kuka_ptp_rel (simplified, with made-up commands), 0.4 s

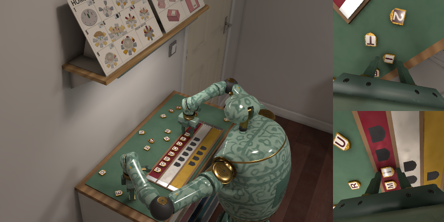R joints 111 33 -97 108 127 -103 12, 486 -115 36, -1 0 -100, -99 -10 1, 43. L joints 130 79 -116 111 129 -108 110, 451 422 46, -1 0 -100, -70 71 1, 51. Torso joints 208. Base. Camera -316 1269 1407, 45 -65 -61, -81 -59 3

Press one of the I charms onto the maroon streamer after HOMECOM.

R: PTP_REL {A1 0.41, A2 -0.02, A3 0.10, A4 -0.09, A5 0.60, A6 -0.26, A7 0.04}
R: GRIP(8.8)
